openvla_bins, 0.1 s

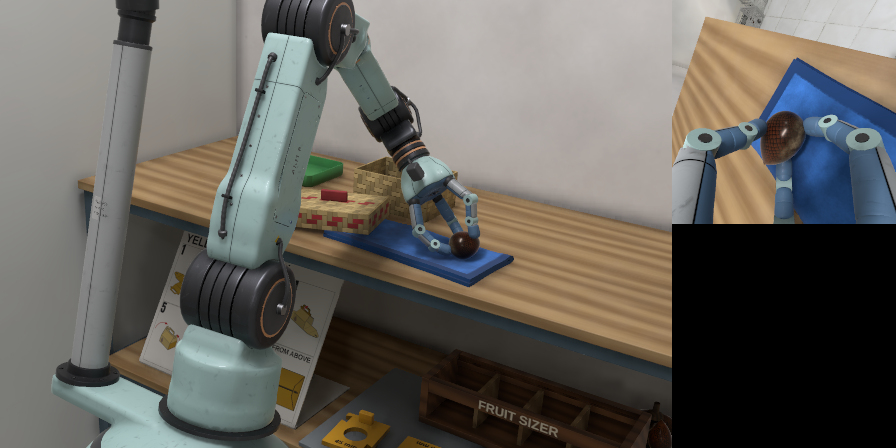R 203 26 1406, 47 85 -25, -58 51 63, 43, tips 0 -28 146, 26 15 146, -26 15 146. Base. Camera 536, 4 -94 -34

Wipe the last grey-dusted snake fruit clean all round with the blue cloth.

129 129 127 123 130 118 50 128 128 128 128 128 128 128 128 128 128 128 128
